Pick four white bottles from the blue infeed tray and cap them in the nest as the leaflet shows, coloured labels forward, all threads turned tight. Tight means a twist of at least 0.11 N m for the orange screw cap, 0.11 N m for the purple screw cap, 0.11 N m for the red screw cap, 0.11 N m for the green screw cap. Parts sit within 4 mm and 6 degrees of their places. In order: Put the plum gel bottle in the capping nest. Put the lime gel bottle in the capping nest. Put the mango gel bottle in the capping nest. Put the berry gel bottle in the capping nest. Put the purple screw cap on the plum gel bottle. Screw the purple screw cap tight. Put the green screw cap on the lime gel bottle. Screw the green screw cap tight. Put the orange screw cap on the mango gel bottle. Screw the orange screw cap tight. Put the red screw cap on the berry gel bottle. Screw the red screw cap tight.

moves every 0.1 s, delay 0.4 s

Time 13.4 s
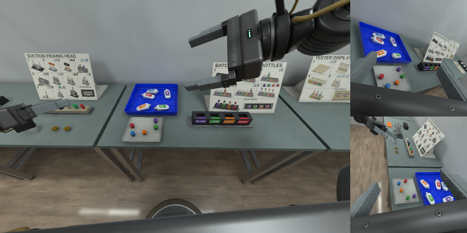C548 R508530316413540530511457589110e623527310 L412563323562522575576460449110e348589229

hold
B504500494
B515500481
B528499463
R502502506 L502502506 B539498447
B545498440
L503500503 B547498440
B542498445
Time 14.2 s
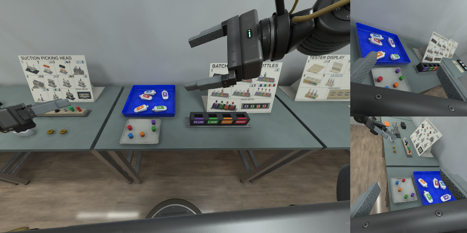C548 R509530317414540531511456589110e623527312 L412563323562521576576460449110e348589231

B532499457
B519499476
L498498495
R498498495
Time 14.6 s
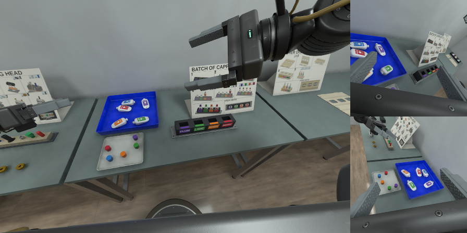C548 R509531316414540530511457590110e621527309 L412564323562522575576460449110e348589223

hold
hold
hold
hold
